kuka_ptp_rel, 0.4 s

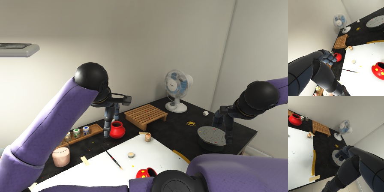R joints 145 3 -83 112 -87 96 -70, 410 58 982, 0 0 -100, 100 0 0, 83, tips 17 -11 104, 26 92 107, 7 92 107. L joints -51 79 124 130 104 -102 31, 364 429 1010, 0 0 -100, -100 0 0, 83, tips 17 11 104, 26 -92 107, 7 -92 107. Torso joints 133. Camera -95 322 1307, 92 2 -39, 4 -100 6

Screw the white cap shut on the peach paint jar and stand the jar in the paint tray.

R: PTP_REL {A1 -0.86, A2 -0.20, A3 -0.07, A4 -1.44, A5 2.05, A6 0.49, A7 2.44}
R: GRIP(78.1)
R: SET_thumb({thumb_x 0.0, thumb_y 4.0, thumb_z 1.0})
R: SET_index({index_x 0.0, index_y -5.0, index_z 0.0})
R: SET_middle({middle_x 0.0, middle_y -5.0, middle_z 0.0})
L: PTP_REL {A1 -0.48, A2 0.94, A3 -1.64, A4 -0.13, A5 -0.97, A6 1.74, A7 -0.23}
L: GRIP(78.1)
L: SET_thumb({thumb_x 0.0, thumb_y -4.0, thumb_z 1.0})
L: SET_index({index_x 0.0, index_y 5.0, index_z 0.0})
L: SET_middle({middle_x 0.0, middle_y 5.0, middle_z 0.0})
